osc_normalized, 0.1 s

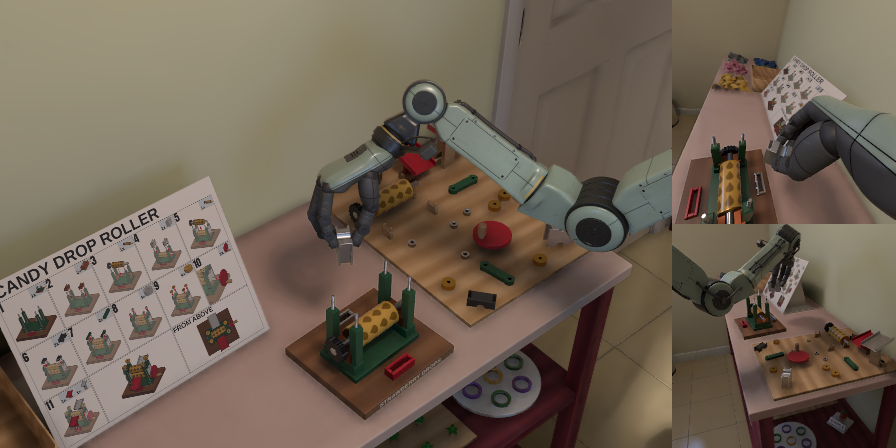R 657 356 210, -20 31 -93, 64 76 11, 19, tips 19 36 149, 27 74 150, 5 74 150, -16 68 146. Base. Camera -197 1321 1358, 51 -56 -66, -74 -67 0

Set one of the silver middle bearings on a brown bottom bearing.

[-0.070, 0.075, 0.028, -0.005, 0.007, 0.148, 0.94, 0.000, -0.007, 0.006, 0.000, 0.000, 0.000, 0.000, 0.006, 0.000, 0.000, 0.000, 0.000, 0.000, 0.000, 0.000]
